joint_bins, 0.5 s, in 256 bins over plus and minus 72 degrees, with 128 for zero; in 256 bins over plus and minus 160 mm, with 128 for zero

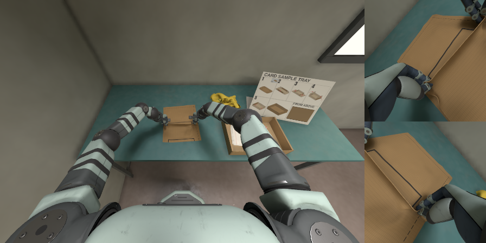R joints 84 5 41 47 24 -14 -31, 616 -85 826, -28 13 -95, 96 14 -26, 0, tips 11 36 103, 18 38 104, 3 40 106, -10 38 102. L joints 61 19 112 50 52 23 -83, 598 113 827, -26 -14 -95, -96 14 24, 0, tips 14 -43 101, 18 -47 105, 5 -43 105, -11 -39 102. Torso joints 825. Base. Head 0 55. Camera 129 0 1547, 57 0 -82, 0 -100 0

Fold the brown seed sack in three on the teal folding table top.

135 118 90 133 99 121 163 0 128 128 128 128 128 128 128 128 128 128 128 128 128 128 128 128 128 128 128 1 128 128 128 128 128 128 128 128 128 128 128 128 128 128 128 128 128 128
